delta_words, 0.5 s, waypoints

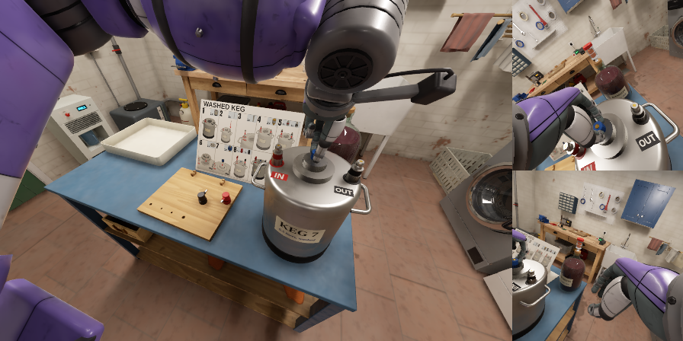R 405 131 138, -25 93 27, 21 -21 95, 20, tips 15 29 125, 24 64 125, 6 64 125, -10 40 66. L 127 209 280, 0 100 0, -28 0 -96, 13, tips 14 -35 124, 24 -62 126, 6 -64 125, -10 -41 60. Base. Head 18 43. Camera 523, 0 68 74, 100 0 0

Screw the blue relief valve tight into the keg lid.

R right 1 close 1t500500500i500500500m500500500r500500500 L up 1 cw 56 close 13t502488496i499507498m500507497r500499497 B500500500
